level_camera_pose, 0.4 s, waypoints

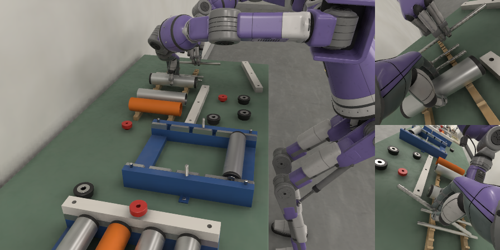R 49 452 1290, 8 99 -6, -41 -3 -91, 5, tips 15 39 123, 23 59 124, 7 59 125, -10 43 56. L -53 499 1213, 2 100 0, -22 0 -97, 42, tips 15 -17 125, 21 -73 125, 4 -73 125, -13 -74 121. Base. Camera 1345, 0 51 86, 100 -1 0
R512613573508599494459497409005t500500500i500500500m500500500r500500500 L487625553502600500478500403042t500500500i500500500m500500500r500500500 B500500500

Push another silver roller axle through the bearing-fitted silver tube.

R531612553509599493458497409000t501511496i499495499m499495497r500499501 L487625553502600500478500403027t500475495i500514497m501507498r500502500
